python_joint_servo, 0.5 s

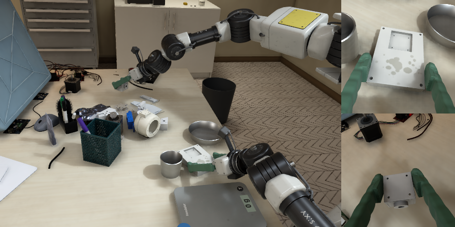R joints 128 60 -112 65 -30 -30 -51, 800 -757 74, 62 -52 -58, -64 -77 0, 45. L joints 92 6 -77 97 -36 -36 -110, 548 -227 25, 31 -75 -59, -93 -38 -1, 90. Torso joints 256. Camera 818 471 623, -18 -85 -50, -98 18 6
right.servo_j([2.232, 1.046, -1.956, 1.141, -0.528, -0.518, -0.887])
right.gripper.move(0.045)
left.servo_j([1.607, 0.109, -1.344, 1.693, -0.622, -0.637, -1.913])
left.gripper.move(0.090)
torso.move(0.256)

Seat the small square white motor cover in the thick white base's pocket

right.servo_j([2.340, 1.248, -1.890, 1.639, -0.667, -0.679, -0.902])
right.gripper.move(0.035)
left.servo_j([1.605, 0.110, -1.345, 1.693, -0.618, -0.637, -1.915])
left.gripper.move(0.080)
